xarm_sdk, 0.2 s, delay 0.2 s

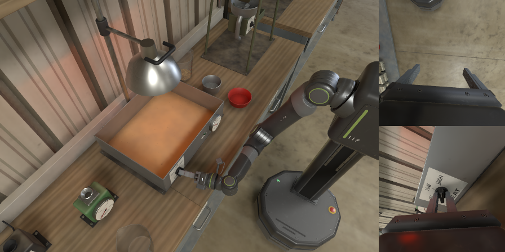R 487 -573 949, 23 -97 -13, -48 1 -88, 18. L 641 234 955, 0 0 -100, 0 100 0, 110. Camera 853 -257 1953, -47 -35 -81, -56 83 -3
right.set_servo_cartesian([487.5, -572.7, 948.9, -98.5, -27.6, -162.8])
right.set_gripper_position(141)
left.set_servo_cartesian([641.0, 234.1, 954.6, 179.9, -0.1, 180.0])
left.set_gripper_position(850)

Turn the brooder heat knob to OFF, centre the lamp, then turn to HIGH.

right.set_servo_cartesian([487.3, -571.1, 949.7, -98.1, -27.0, -163.0])
right.set_gripper_position(262)
